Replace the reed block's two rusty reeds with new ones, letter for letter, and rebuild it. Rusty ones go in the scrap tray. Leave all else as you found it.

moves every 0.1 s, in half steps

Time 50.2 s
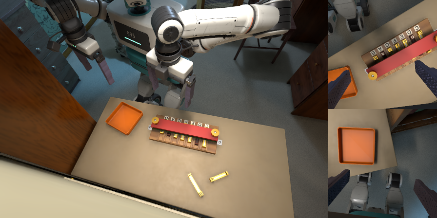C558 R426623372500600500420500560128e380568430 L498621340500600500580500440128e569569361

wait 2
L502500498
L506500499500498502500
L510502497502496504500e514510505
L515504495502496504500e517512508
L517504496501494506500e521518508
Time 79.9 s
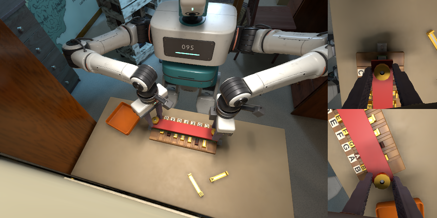C558 R480655333501600500425501434040e417595373 L540656317500600500485500401040e611577338

R500500502500586502500 L500500500500586500500
R500500500500606500500 L500500500500606500500e501516492
R500502500500610500500 L500502500500610500500
R500500500500608500500e503480506 L500500500500610500500
R500500500500608500500 L500500500500608500500
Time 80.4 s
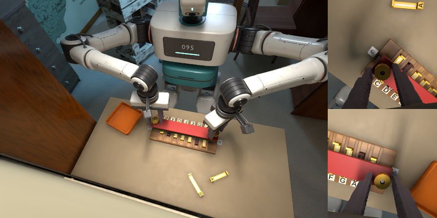C558 R480656333500600500402500522040e417590374 L540656317500600500411500455040e612582336

R500500500500610500500 L500500500500608500500
R500500500500610500500e503480508 L500500500500610500500e503514493
R500500500500608498500 L500500500500610500500
R500500500500608498500 L500500500500608500500
R500500500500610500500e507476507 L500502500500608500500
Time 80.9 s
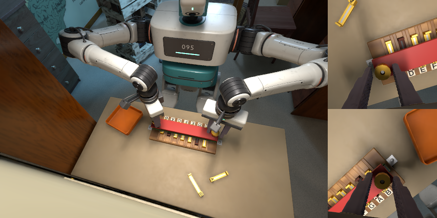C558 R480656333500600500469501595040e418586376 L540656317500600500415500553040e613587333

R500500500500610500500 L500500500500610500500
R500500500500608500500 L500500500500610500500e501512496
R500500500500608500500 L498500500500608500500
R500500500500610500500e511474508 L500500500500608500500
R500500500500610500500 L500500500500610500500
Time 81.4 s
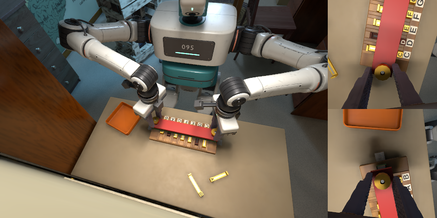C558 R480656333500600500567500575040e420579378 L540656317500600499503501600040e613591332

R500500500500608500500 L500500500500610500500e501514496
R500500500500608500500 L500500500502608500500
R500500500500610500500 L500500500500608500500e497510496
R500500500500610500500e518470511 L500502500500610500500
R500500500500608500500 L500500500500610500500
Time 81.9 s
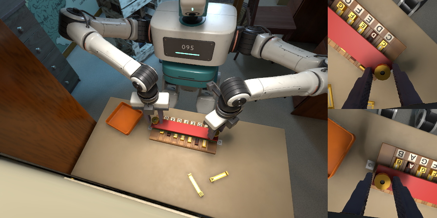C558 R480656333500600500598500480040e424572380 L540656317500600500588500548040e614595331

R500500500500608500500 L500500500500608500500
R500500500500610500500 L500500500500608500500e502508498
R500500500500610500500 L500500500500610500500
R500500500500608502500 L500502500500610500500
R500500500500608502500e532466513 L500502500500608498500
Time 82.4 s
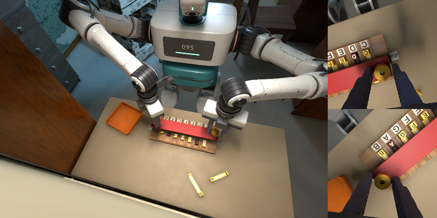C558 R480656333500600500533500406040e430564383 L540656317499600500586501449040e614599330

R500500500500608500500 L500500500500608500500
R500498502500602500500 L500500500500602500500e498504498
R500500500500564500500 L500500500500564500500
R500500500
L500500500
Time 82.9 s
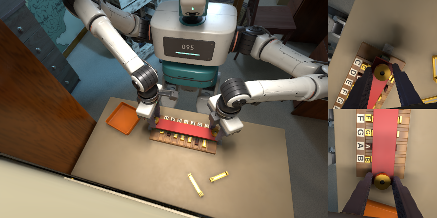C558 R480656333500600500464500407040e436558385 L540656317500600501533501406040e613600329

L500500500500500500500
hold
R500500500500500500460 L500500500500500500460
hold
hold
hold
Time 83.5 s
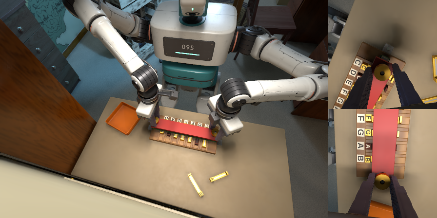C558 R480656333500600500465500406030e436558385 L540656317500600501533501406034e613600329

R500500500
hold
R500500500500492500500 L500500500500492500500
R500500500500454500500 L500500500500454500500
R500500500500412500500 L500500500500412500500
